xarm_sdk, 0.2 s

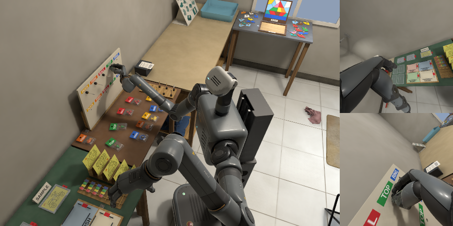R 581 -685 1081, 84 -54 0, -54 -84 0, 5, tips 15 37 123, 25 59 125, 6 59 124, -13 53 121. L 463 389 1356, 0 0 -100, -100 0 0, 96, tips 17 13 122, 29 -106 123, 6 -107 125, -18 -107 121. Base. Camera 414 778 2098, -11 -69 -71, -99 15 1
right.set_servo_cartesian([580.7, -685.0, 1081.3, -136.6, -89.7, -76.3])
right.set_gripper_position(44)
right.move_thumb(14.8, 37.5, 122.7)
right.move_index(24.6, 59.2, 124.6)
right.move_middle(5.6, 58.6, 124.4)
right.move_ring(-13.1, 52.5, 121.0)
left.set_servo_cartesian([462.9, 389.0, 1355.8, -179.8, -0.1, -90.0])
left.set_gripper_position(850)
left.move_thumb(16.8, 12.6, 122.0)
left.move_index(29.1, -106.0, 123.5)
left.move_middle(5.6, -106.9, 124.6)
left.move_ring(-18.0, -107.0, 121.0)
base.move(0.0, 0.0, 0.0)

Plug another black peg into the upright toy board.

right.set_servo_cartesian([582.3, -686.3, 1080.2, -181.6, -89.9, -30.7])
right.set_gripper_position(43)
right.move_thumb(14.8, 36.5, 122.7)
right.move_index(24.6, 60.2, 124.6)
right.move_middle(5.6, 59.6, 124.4)
right.move_ring(-13.1, 53.5, 121.0)
left.set_servo_cartesian([466.7, 386.8, 1354.9, -180.0, 0.0, -90.0])
base.move(0.2, 0.0, 0.0)
